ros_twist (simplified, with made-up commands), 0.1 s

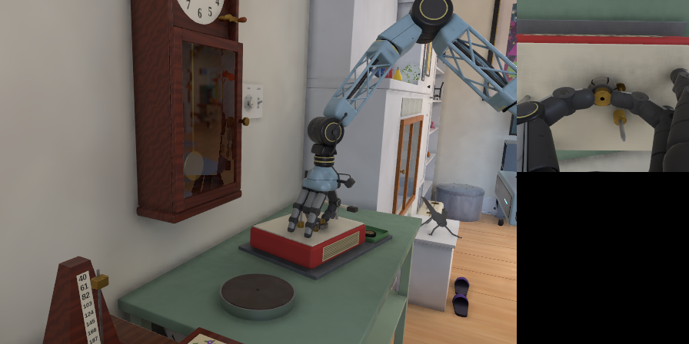R 649 202 848, -1 0 -100, 34 94 0, 19, tips 0 -23 157, 30 99 174, 0 19 159, -30 101 173. Camera 333 1314 1220, 42 -89 -19, -90 -43 2

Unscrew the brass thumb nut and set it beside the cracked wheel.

twist: {linear: {x: -0.002, y: 0.002, z: 0.004}, angular: {x: 0.00, y: 0.00, z: 0.95}}
gripper: {position: 0.004}
thumb: {thumb_x: 0.000, thumb_y: 0.000, thumb_z: 0.000}
index: {index_x: 0.000, index_y: -0.022, index_z: 0.015}
middle: {middle_x: 0.000, middle_y: 0.000, middle_z: 0.000}
ring: {ring_x: 0.000, ring_y: -0.024, ring_z: 0.010}
